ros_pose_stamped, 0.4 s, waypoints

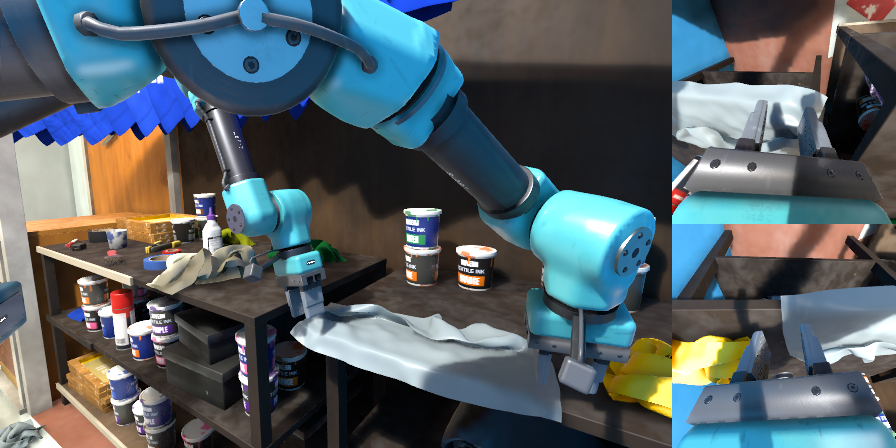R 853 -258 750, 21 22 -95, -70 71 1, 40. L 623 75 749, 13 -22 -97, -27 93 -25, 40. Camera 437 -517 999, 38 91 -14, 92 -39 -2
right_pose: {position: {x: 0.8531, y: -0.2577, z: 0.7504}, orientation: {x: -0.376, y: 0.914, z: 0.061, w: 0.138}}
right_gripper: {position: 0.0399}
left_pose: {position: {x: 0.6231, y: 0.0754, z: 0.7490}, orientation: {x: -0.142, y: 0.981, z: -0.121, w: 0.050}}
left_gripper: {position: 0.0400}

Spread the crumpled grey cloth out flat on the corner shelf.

right_pose: {position: {x: 0.8238, y: -0.2636, z: 0.7603}, orientation: {x: -0.494, y: 0.852, z: -0.002, w: 0.172}}
left_pose: {position: {x: 0.6104, y: 0.0711, z: 0.7536}, orientation: {x: -0.018, y: 0.994, z: -0.006, w: 0.105}}
